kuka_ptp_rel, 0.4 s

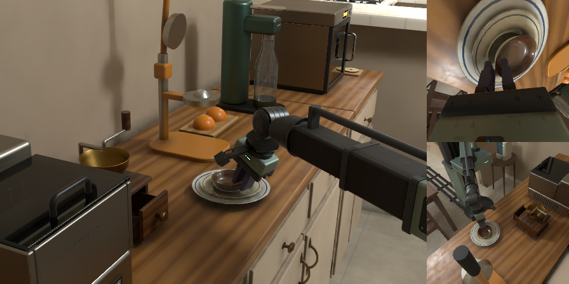R joints 33 131 131 5 -67 -104, 673 -387 47, 38 -15 -92, 86 -32 40, 16. Torso joints 604. Camera 248 730 627, 38 -84 -38, -91 -42 2

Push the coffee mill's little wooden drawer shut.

PTP_REL {A1 -0.53, A2 -21.3, A3 -21.2, A4 2.77, A5 9.73, A6 -2.15}
GRIP(9.8)
